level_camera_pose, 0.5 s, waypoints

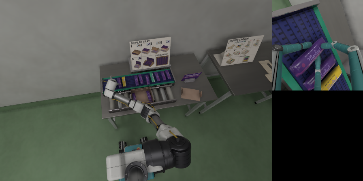R -245 1085 673, -16 79 59, 73 -30 61, 30, tips 0 -24 199, 14 8 197, -21 13 199. Base. Head -10 62. Camera 1111, 0 88 47, 100 0 0
R439771418484579559573470561030t500500500i500500500m500500500 B500500500 E500500

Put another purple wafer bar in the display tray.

R450753412480579557576475560015t500507498i500501500m508488497
